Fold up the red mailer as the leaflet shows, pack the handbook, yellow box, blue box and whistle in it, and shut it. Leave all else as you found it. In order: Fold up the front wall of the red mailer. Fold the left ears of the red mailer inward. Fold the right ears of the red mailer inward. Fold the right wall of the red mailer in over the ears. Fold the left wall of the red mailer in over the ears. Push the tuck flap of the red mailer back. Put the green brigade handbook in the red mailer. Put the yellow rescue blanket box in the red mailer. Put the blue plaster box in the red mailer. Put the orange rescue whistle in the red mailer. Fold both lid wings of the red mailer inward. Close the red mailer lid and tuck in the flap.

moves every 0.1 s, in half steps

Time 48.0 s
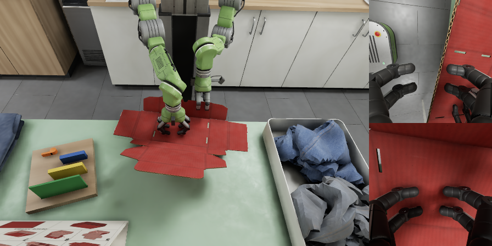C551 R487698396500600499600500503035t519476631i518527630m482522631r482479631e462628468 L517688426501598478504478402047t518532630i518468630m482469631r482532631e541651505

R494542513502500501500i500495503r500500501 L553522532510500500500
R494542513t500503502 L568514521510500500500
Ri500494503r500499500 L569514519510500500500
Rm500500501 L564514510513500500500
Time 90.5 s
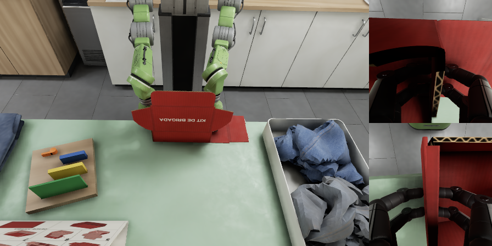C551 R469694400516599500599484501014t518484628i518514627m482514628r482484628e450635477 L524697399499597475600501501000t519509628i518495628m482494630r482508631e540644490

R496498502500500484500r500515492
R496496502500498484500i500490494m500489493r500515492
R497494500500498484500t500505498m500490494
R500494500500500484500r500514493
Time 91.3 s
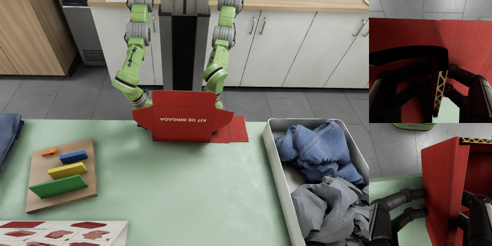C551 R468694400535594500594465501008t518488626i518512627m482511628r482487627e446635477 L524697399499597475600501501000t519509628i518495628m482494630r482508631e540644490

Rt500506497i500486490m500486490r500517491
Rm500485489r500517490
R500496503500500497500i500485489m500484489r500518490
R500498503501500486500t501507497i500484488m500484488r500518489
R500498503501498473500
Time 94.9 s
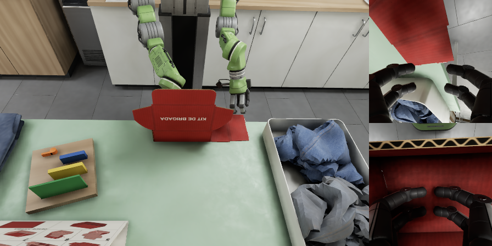C551 R486698402500600501600500502010t518487630i518513630m482512630r482485630e461633475 L558681413525589463538526589048t518532631i518468630m482468631r482532631e545643511

R498524503m500502501 L550524530470434502500
R498524503500500500500 L532518518482458501500
Rm500503502 L512510504493484499500
Rt500498502i500501502
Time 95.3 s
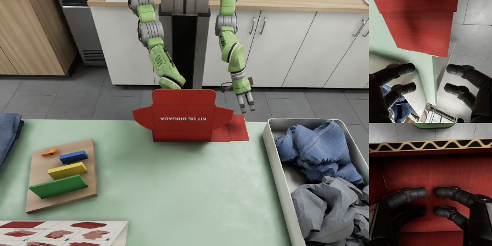C551 R486699402500600499600500502010t518487629i518514629m482512629r482486630e460633475 L566684417536584460508540591048t518532631i518468630m482468631r482532631e545644517

hold
Rt500498503i500501503m500504502r500501502
Rt500497503
L499500494
Rt500497504m500504503
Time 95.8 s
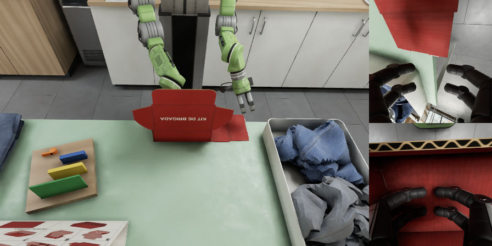C551 R486699402500600499600500502010t518487629i518513629m482513630r482486630e460633475 L566684417536584460508540591048t518532631i518468630m482468631r482532631e545644517

Ri500501504m500504503r500501503
Ri500502504
Rt500496504m500504503
Rr500500502
L503516502494492501500
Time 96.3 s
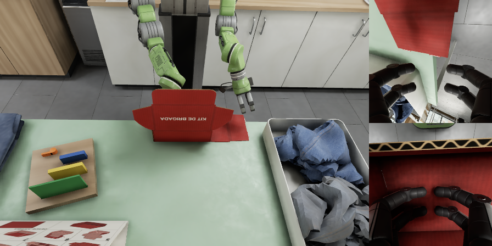C551 R486698402500600499600500501010t518487630i518513630m482514631r482486631e460633475 L566684416537584460508540591048t518532631i518468630m482468631r482532631e545644517

Rm500504502 L510542513482480501500
Ri500503504 L512566514479480501500
Rt500495504 L507574508487488500500
L502558484
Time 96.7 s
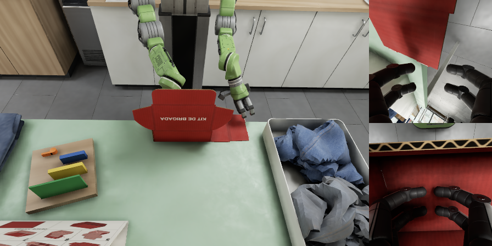C551 R486698402500600499600500501010t518487630i518513630m482514631r482486631e461633475 L568695419541580456498550587048t518532631i518468630m482468631r482532631e546647523

Ri500504504 L501528457
Rm500503502 L502490450
L501454470
Rt500495504i500505504 L496426489500502503500
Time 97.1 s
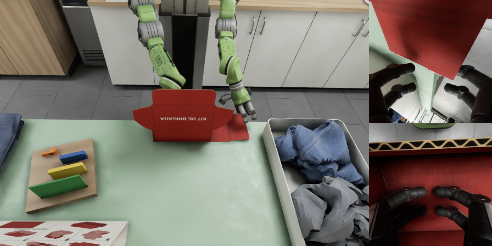C551 R486698402500600499600500502010t519487630i518513630m482515631r482486631e460633475 L568692411541580455497550587048t518532631i518468630m482468631r482532631e545647516

L485412496
L472408493499504507500e500488487
Ri500506504 L459410490494508513500t501500499e499490492
Rt500494504 L448418492491514521500
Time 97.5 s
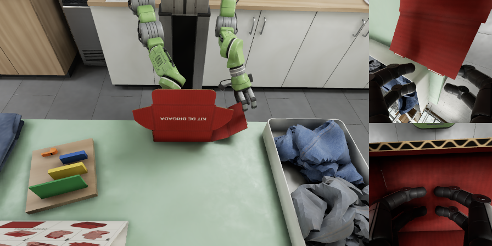C551 R486698402500600499600500502010t519487630i518513630m482515631r482486631e461634475 L562674411533581451498552585049t519533631i518468630m482468631r482532631e545644515

Rm500502502 L435426492488518528500
L425436491488520531500t500499499
Ri500507504 L418448488492520529500
L410462487496516525500
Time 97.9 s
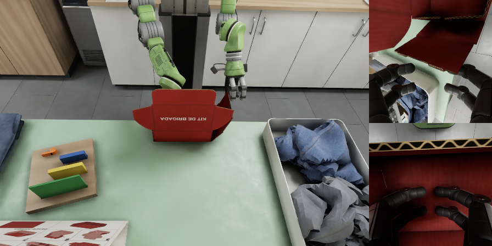C551 R486698402500600499600500502010t519486630i518513630m482514631r482486631e461633475 L545661409509581442498558581048t519532630i518468630m482468631r482532631e545641515

L403472487501512518500
Ri500507504 L403492489505506509500
L409514492509502505500t499499500
Ri500508504r500499501 L421534493509502502500
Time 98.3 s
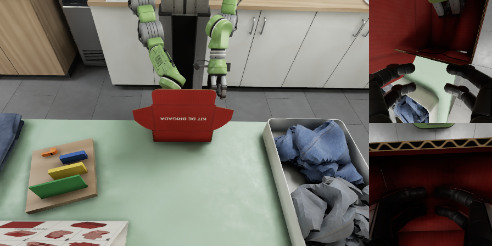C551 R486698402500600499600500502011t519486630i518513630m482514631r482486631e461633475 L526660408502584445497555583047t518531630i518468630m482468631r482532631e544639510

Rt499494505 L434546493510502500500
L450554496510500500500
L463558496t500501501
Rt500494505 L478548495504500501500
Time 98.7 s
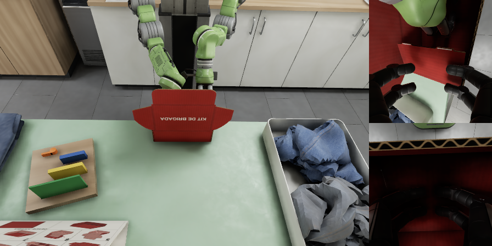C551 R486698402500600499600500502012t518486630i518514630m482515631r482486631e461633474 L516671408502587450498550586047t518531630i518468630m482468631r482532631e542640507

Ri500508504m500501502 L490526497
L508492496507514495500
L531458494517542483500
L546444488524562476500t501501501
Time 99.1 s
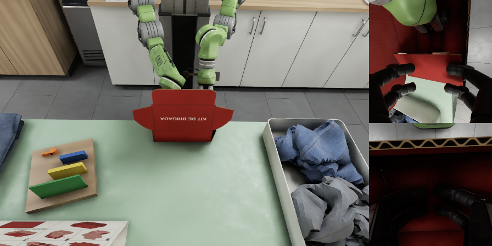C551 R486698402500600499600500502012t518486630i518514630m482514631r482486631e461633474 L519667407500590457518542589047t518531631i518468630m482468631r482532631e541639504

L546452478524572476500
L543464468522576479500t501502501
Ri500507505 L538472462519578482500e506470425
L535480459518578487500e506470423
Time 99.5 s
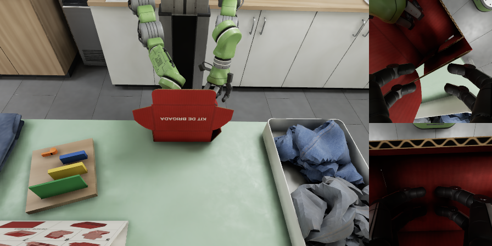C551 R486698402500600499600500502012t518486630i518515630m482514631r482486631e461633474 L528660401494596473568524569049t519533632i518468630m482468631r482532631e541632490

L535484456518578487500t500499500e508468419
L542488470516568487500t499502504i500496505m500496505r500504505
Ri500506505 L559496493510554488500
L572502512506542487500i500497504r500503504
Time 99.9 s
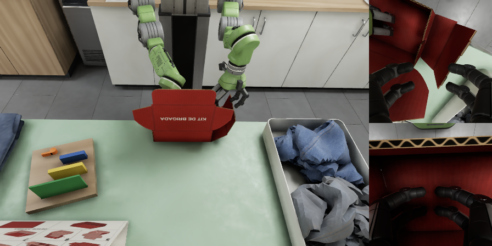C551 R486698402500600499600500502012t518486630i518514630m482514631r482486631e461633475 L538659398493599485594511533055t518535635i518465635m482464635r482536635e544626478

L577504518504538485500
L576504517506538487500
L576504517506538487500e522498505
Rt501494506 L567524512504530488500t500501500e518504509
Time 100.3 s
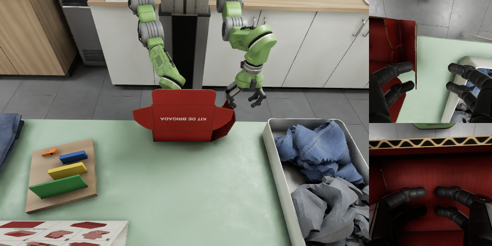C551 R486698402500600499600500502012t518486631i518514631m482514631r482486631e461633474 L555659402499599489600502506055t518535636i518464636m482464636r482536636e548627478

L553558507e513520516
Re499510504 L512570502e502532514
Rt500494505 L454548497e483524512
L410520494e468508508
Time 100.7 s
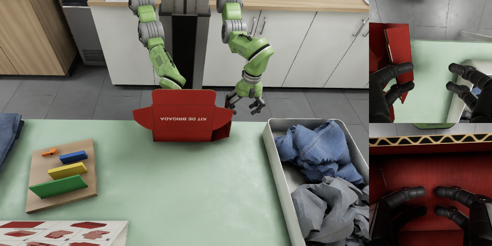C551 R486698401500600499600500502013t519485631i518515631m482514631r482486631e461633474 L556670402500600490600500503056t518536636i518465635m482464636r482536636e549631481

Rt500495505i500506504m500502501 L396502496e466500501
L397500494
L401508495
Ri500505504 L411520496i500499501
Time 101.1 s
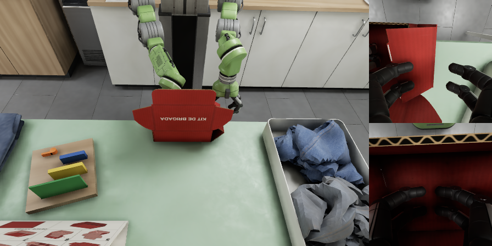C551 R486698401500600499600500502013t519486631i518515631m482514631r482486631e461633474 L532671401501599490600500503056t518536636i518465635m482464636r482536636e542631481

Rt499495504 L424534496
L444544496
L466550498i500498501
L478552498
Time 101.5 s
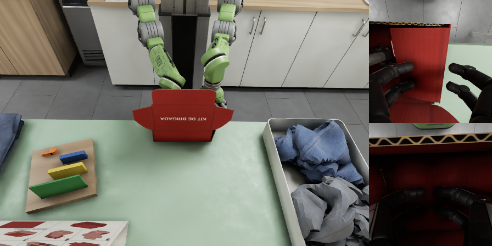C551 R486698401500600499600500502013t518485631i518515631m482514631r482486631e461633474 L522680401501600490600500503055t518536636i518466635m482464636r482536636e538633480

Rt500496504i500504504m500501501 L483552499
L487542500
L493522499
Rm500501500 Li500499501
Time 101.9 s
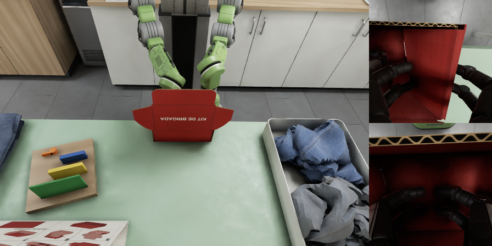C551 R486698401500600499600500502013t518485631i518515631m482514631r482486631e461633474 L519686401500600490600500503058t518536636i518463636m482464636r482536636e537636481

Rt500497503
hold
L501510498506500502500t500495495i500501500m500505495r500495495
Ri500503503 L502524497517500504500
Ri500503504 L504532498519500505500t500497498m500505496r500500501
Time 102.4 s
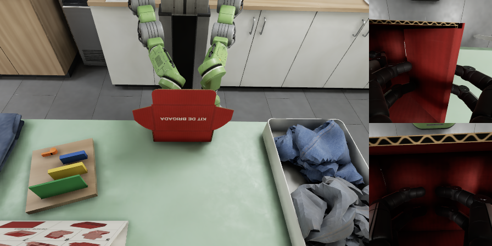C551 R486698401500600499600500502013t518485630i518515631m482515631r482486631e461633474 L520688401499600496600501503055t518533632i518462637m482468632r482533632e537635478

L506526499512502504500t500503504i500502500m500499500r500501501
Rm500500501r500500501 L507522501503500505500t500499503i500508498m500504500r500494498
Rt501498503 L508516499499500504500
L507516501499500504500t500496498i500507497m500506498r500494496
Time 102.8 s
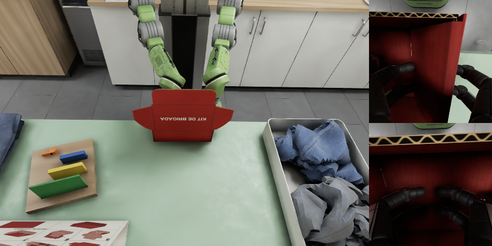C551 R486698401500600499600500502013t518485630i518515631m482514631r482486631e461633474 L521693401495600500600505503048t518532635i518468635m482470631r482529631e538635476

Ri500502504 L506512499499500504500t500496496i500505496m500506498r500496498
hold
L503502500i500502497r500497499
R500500500500500500500r500499501 L500500500t500495498i500506496m500508499r500493499
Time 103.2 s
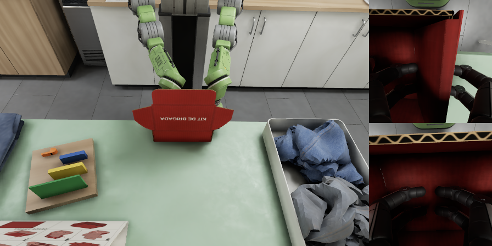C551 R486698401501600499600500502013t519486630i518515631m482514631r482486631e461633474 L521694401493600500600507503040t518528631i518473631m482473630r482525629e539635477

Lt500495498i500506497r500493499
Rt500499501 Lt500495499i500506498m500508498r500493499
Rm500499499r500500499 Lm500507498
Rt499500500i500502501 Lt500497499i500503499m500507497r500493498
